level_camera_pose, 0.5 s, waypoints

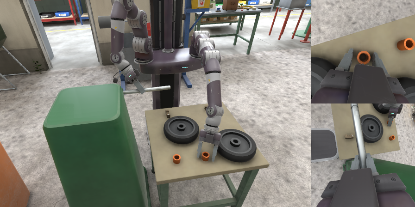R -91 559 898, 55 80 -25, 14 -38 -91, 21. L 220 751 590, -20 83 -52, -94 0 35, 59. Base. Camera 769, -2 59 81, 100 3 0
R477640475555580475514462409021 L555688398480583448406500535059 B500500500

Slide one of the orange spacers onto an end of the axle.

R460640472553581475514463408000 L555688398480583448406499535000
